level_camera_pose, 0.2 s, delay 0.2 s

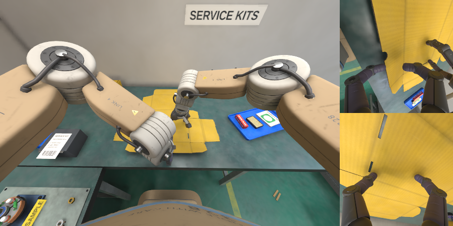R 37 509 380, -10 97 20, -91 0 -41, 86, tips 0 -53 146, 0 50 145. L 7 486 228, 20 89 42, 1 -43 90, 34, tips 0 21 130, 0 -30 132. Base. Head 0 48. Camera 1327, 0 74 67, 100 0 0
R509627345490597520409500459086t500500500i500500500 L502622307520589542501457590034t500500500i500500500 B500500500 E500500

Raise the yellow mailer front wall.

R510630344491598519409500458087t500501500i500501501 L502619311520586547501452588005i500530488
